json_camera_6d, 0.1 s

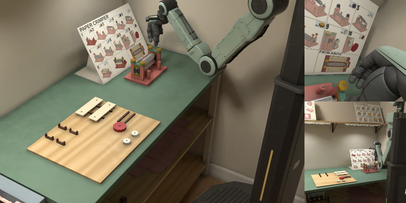R 11 -312 2177, -2 83 55, -32 -53 79, 28, tips 20 33 149, 31 80 150, 8 80 150, -13 49 80. Base. Camera 1099, 3 -83 -55
{"arm": {"position": [0.011, -0.312, 2.177], "rotation": [-0.948, 0.158, -0.275, -0.316, -0.532, 0.785], "gripper": 0.028, "thumb": [0.020, 0.033, 0.149], "index": [0.031, 0.080, 0.150], "middle": [0.008, 0.080, 0.150], "ring": [-0.013, 0.049, 0.080]}, "base": [0.000, 0.000, 0.000]}

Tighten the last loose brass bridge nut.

{"arm": {"position": [0.017, -0.310, 2.174], "rotation": [-0.839, 0.279, -0.467, -0.544, -0.474, 0.692], "gripper": 0.028, "thumb": [0.019, 0.033, 0.149], "index": [0.031, 0.079, 0.150], "middle": [0.008, 0.080, 0.150], "ring": [-0.013, 0.049, 0.080]}, "base": [0.000, 0.000, 0.000]}
